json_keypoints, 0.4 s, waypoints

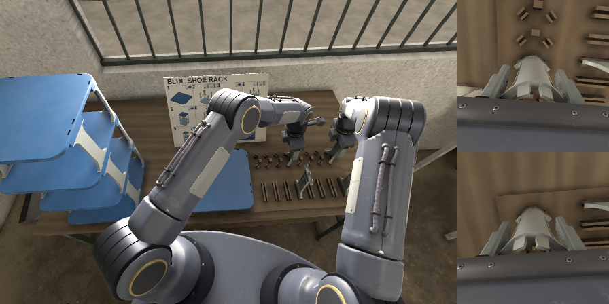R 626 -300 97, 4 -15 -99, -96 -29 0, 67. L 575 -127 98, 4 -15 -99, -96 -29 0, 67. Base. Camera 43 14 834, 53 12 -84, 22 -98 0
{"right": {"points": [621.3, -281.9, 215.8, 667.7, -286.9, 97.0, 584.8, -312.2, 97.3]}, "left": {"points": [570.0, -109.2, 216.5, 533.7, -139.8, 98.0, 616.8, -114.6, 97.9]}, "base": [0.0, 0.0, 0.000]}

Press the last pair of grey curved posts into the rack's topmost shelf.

{"right": {"points": [621.2, -281.6, 231.7, 662.9, -288.2, 113.0, 589.6, -310.9, 113.3]}, "left": {"points": [569.9, -110.0, 232.6, 538.2, -138.1, 113.9, 612.2, -116.3, 114.0]}, "base": [0.1, -1.0, -0.001]}
